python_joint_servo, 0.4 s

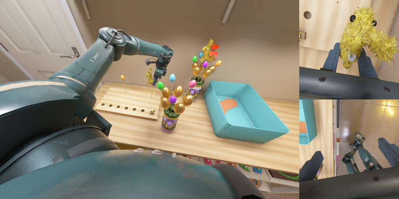R joints 154 57 -133 90 -59 106 -111, 409 -378 484, -1 0 -100, -70 -72 1, 110. L joints 100 33 -126 58 -77 81 -43, 570 365 185, -11 24 -96, 90 44 1, 34. Torso joints 431. Base. Head 37 46. Camera 94 49 600, 56 42 -72, 60 -80 0
right.servo_j([2.689, 0.988, -2.315, 1.563, -1.035, 1.842, -1.944])
right.gripper.move(0.110)
left.servo_j([1.747, 0.575, -2.196, 1.010, -1.343, 1.406, -0.756])
left.gripper.move(0.034)
torso.move(0.431)
base.move(0.000, 0.000, 0.000)
head.move(0.647, 0.801)

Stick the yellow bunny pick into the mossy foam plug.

left.servo_j([1.803, 0.587, -2.185, 1.031, -1.338, 1.462, -0.761])
left.gripper.move(0.030)
